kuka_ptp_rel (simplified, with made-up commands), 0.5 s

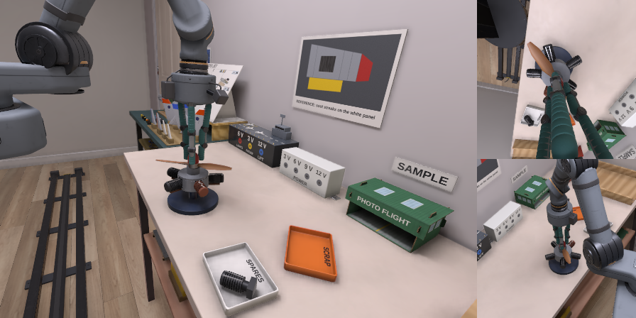R joints 7 40 21 128 -10 37 173, 410 -228 932, -1 1 -100, 76 65 0, 26. Torso joints 776. Base. Camera 20 -674 1155, 74 57 -36, 63 -77 6

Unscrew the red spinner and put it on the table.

PTP_REL {A1 1.41, A2 -2.03, A3 0.46, A4 0.45, A5 0.12, A6 -1.03, A7 -9.90}
GRIP(1.2)
